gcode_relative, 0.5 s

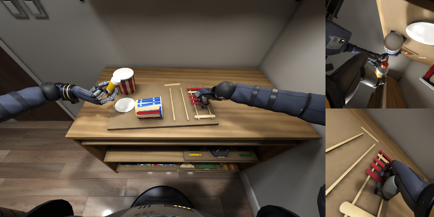R 592 -204 22, 3 0 -100, 99 16 3, 8, tips 18 31 106, 18 64 108, 6 43 75, -10 40 66, -21 39 59. L 522 226 193, 64 -75 15, 67 64 38, 29, tips 15 -23 125, 24 -67 125, 6 -69 126, -10 -43 55, -22 -42 50. Base. Head 1 50. Camera 127 2 527, 64 1 -77, 2 -100 0

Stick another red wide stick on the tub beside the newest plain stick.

T1 G91 G1 X0.0 Y0.0 Z0.0 A0.0 B0.0 C0.0 S2.9
T1 M100 (thumb) -0.1 3.0 -0.9
T1 M100 (index) 0.0 -5.1 -1.5
T1 M100 (middle) 0.0 0.0 -1.1
T1 M100 (ring) 0.1 -0.1 -1.5
T2 G91 G1 X0.0 Y0.0 Z0.0 A0.0 B0.0 C0.0 S14.5
